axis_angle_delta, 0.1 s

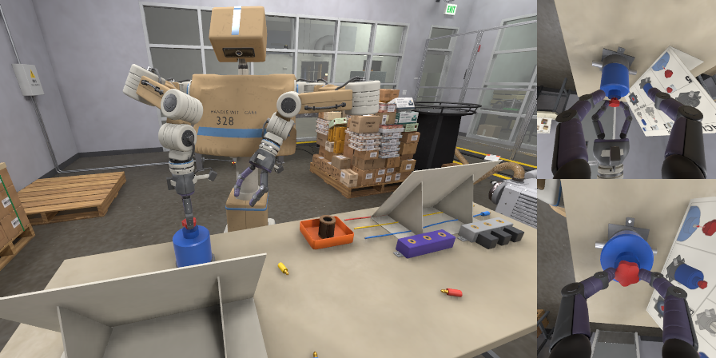R 460 -99 179, 0 0 -100, 90 43 0, 29, tips 0 -22 145, 0 23 145. L 386 48 221, 39 -42 -82, 74 68 0, 63, tips 0 40 146, 0 -40 147. Base. Camera 1030 152 540, -93 -5 -37, -5 100 0

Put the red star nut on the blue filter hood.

right position: 0.0 0.1 -0.1; rotation: 0.01 0.00 -1.00 26.9; gripper: 1.4; thumb: 0.0 3.7 -2.1; index: 0.0 -5.0 -3.4
left position: 0.0 0.0 0.0; gripper: 6.3; thumb: 0.0 0.0 0.0
